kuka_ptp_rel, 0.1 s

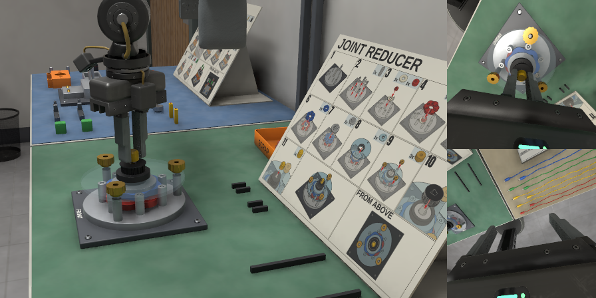R joints 143 32 -131 90 -84 42 134, 517 -350 370, 0 0 -100, 0 -100 0, 110. L joints 107 21 -113 116 -68 7 -48, 460 155 105, 0 0 -100, 77 64 0, 19. Torso joints 745. Base. Camera 481 -652 398, 14 93 -34, 99 -15 1

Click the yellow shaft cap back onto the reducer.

L: PTP_REL {A1 -0.32, A2 -0.03, A3 -0.11, A4 -0.01, A5 0.09, A6 -0.36, A7 0.00}
L: GRIP(0.0)
